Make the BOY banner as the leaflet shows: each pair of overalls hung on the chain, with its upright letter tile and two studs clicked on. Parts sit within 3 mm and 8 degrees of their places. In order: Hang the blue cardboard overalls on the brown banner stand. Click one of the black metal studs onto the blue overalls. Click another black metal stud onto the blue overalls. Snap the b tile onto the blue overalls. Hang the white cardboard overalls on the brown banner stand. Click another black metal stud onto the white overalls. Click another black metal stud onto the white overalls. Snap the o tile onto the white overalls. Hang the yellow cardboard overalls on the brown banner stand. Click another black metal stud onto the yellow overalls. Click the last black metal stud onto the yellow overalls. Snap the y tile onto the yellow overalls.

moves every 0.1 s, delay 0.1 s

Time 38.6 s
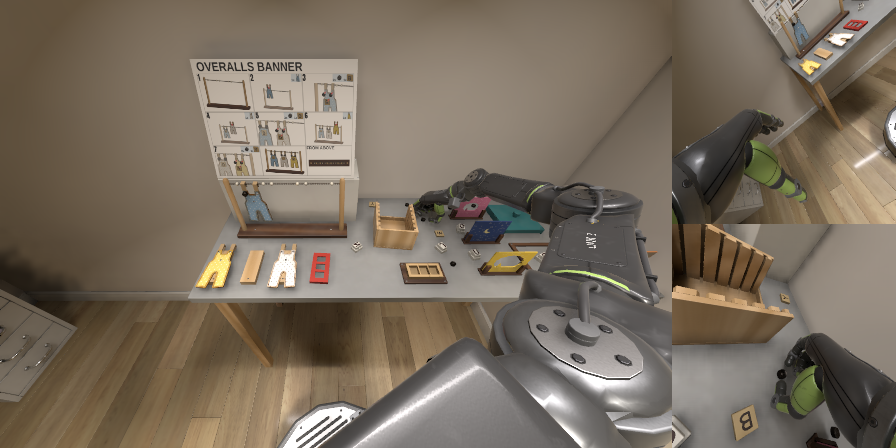C544 R581638401500600500429500571013t518527607i517567608m506543574r490540566l479539560e602562316 L357582238500600501490501400096t515512623i521394624m504394625r487393622l472396602e388569160 E470544

hold
R499502501
R498505502
R498507503
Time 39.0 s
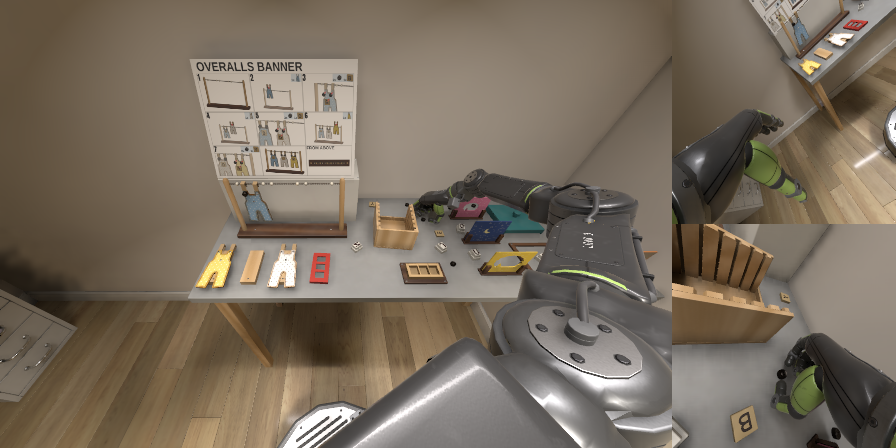C544 R580640401500600500429500571013t518527607i517567608m506543574r490540566l479539560e601563317 L357582238500600501490501400096t515512623i521394624m504394625r487393622l472396602e388569160 E470544

R498508504
R499506502
R499504500
R500502499
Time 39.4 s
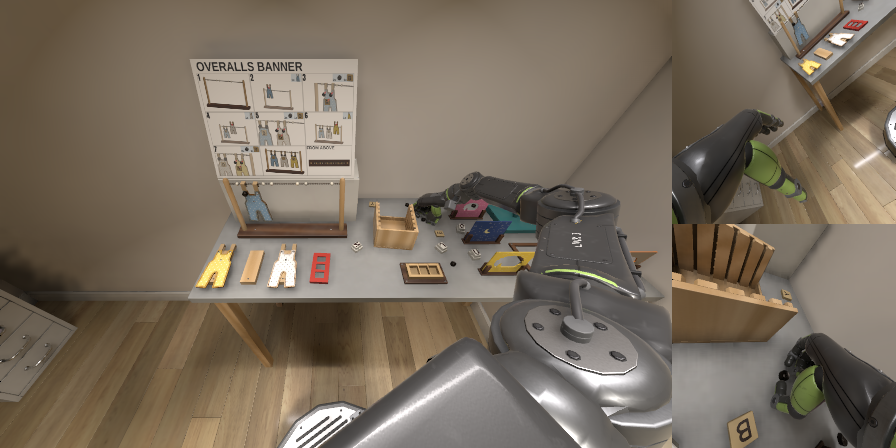C544 R580642403500600500429500571013t518527606i518566607m506543574r490540566l479539560e599565319 L357582238500600501490501400096t515512623i521394624m504394625r487393622l472396602e388569160 E470544

hold
Rt499499500
Ri499501501
hold
R501500498i499502502
R501498498t500504501i500497502
